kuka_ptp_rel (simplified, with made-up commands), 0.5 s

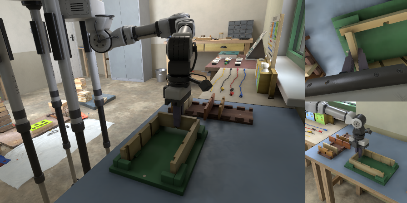R joints -1 99 100 103 82 79 -77, 563 -378 47, -2 1 -100, -40 -92 0, 11. Torso joints 586. Base. Camera 520 -923 320, -6 94 -35, 100 5 -4

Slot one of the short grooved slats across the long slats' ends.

PTP_REL {A1 0.24, A2 -0.82, A3 0.98, A4 -0.21, A5 0.93, A6 -0.77, A7 -0.09}
GRIP(0.3)
